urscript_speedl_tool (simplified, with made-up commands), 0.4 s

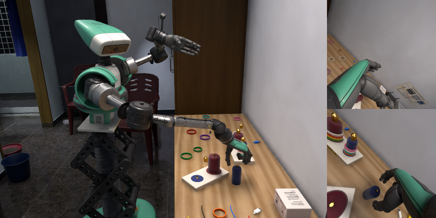R 308 631 1042, 1 100 0, 99 0 16, 61, tips 15 9 124, 24 85 125, 7 85 125, -10 40 66, -21 39 60. L 118 131 1290, 46 20 -86, -83 -26 -50, 96, tips 15 12 123, 21 -106 124, 4 -106 125, -13 -107 122, -28 -104 102. Base. Camera 742, -1 33 94, 100 4 0

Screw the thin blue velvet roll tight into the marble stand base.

right: speedl(in_tool([0.002, -0.001, 0.088, 0.00, 0.00, 0.00]), a=5)
right: rq_move(93)
right: set_thumb([0.000, 0.000, 0.000])
right: set_index([0.000, 0.000, 0.000])
right: set_middle([0.000, 0.000, 0.000])
right: set_ring([0.000, 0.000, 0.000])
right: set_little([0.000, 0.000, 0.000])
left: speedl(in_tool([0.000, 0.000, 0.000, 0.00, 0.00, 0.00]), a=5)
left: rq_move(0)
left: set_thumb([0.000, 0.000, 0.000])
left: set_index([0.000, 0.000, 0.000])
left: set_middle([0.000, 0.000, 0.000])
left: set_ring([0.000, 0.000, 0.000])
left: set_little([0.000, 0.000, 0.000])
set_base([0.000, 0.000, 0.000])
